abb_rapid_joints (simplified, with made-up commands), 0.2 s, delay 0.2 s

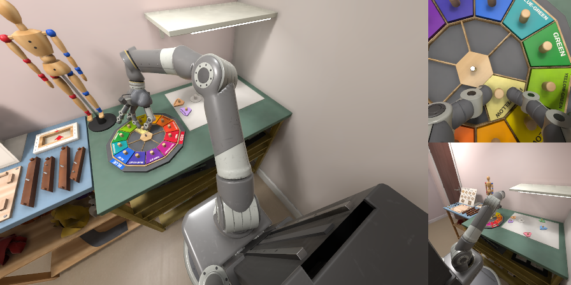R joints 23 42 50 75 -39 101 -48, 615 160 49, -26 32 -91, 78 63 0, 19, tips 0 -23 176, 30 110 168, 0 20 179, -30 111 168. Torso joints 514. Base. Camera 4 118 555, 52 -32 -79, -52 -85 0
MoveAbsJ [23.4,41.6,50.4,74.7,-39.5,101.2,-47.8], v10, fine, tool0;
g_MoveTo 19.5;
Set_thumb [0.0,-22.7,175.5];
Set_index [30.3,110.4,168.3];
Set_middle [0.0,20.1,178.5];
Set_ring [-30.3,110.7,168.0];
Set_torso [513.6];
Set_base [0.0,0.0,0.0];

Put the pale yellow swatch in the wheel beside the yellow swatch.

MoveAbsJ [23.4,41.6,50.5,74.8,-39.4,101.1,-47.8], v10, fine, tool0;
g_MoveTo 35.2;
Set_thumb [0.0,-29.4,175.7];
Set_index [30.3,123.5,158.3];
Set_middle [0.0,28.1,178.5];
Set_ring [-30.3,123.4,157.9];
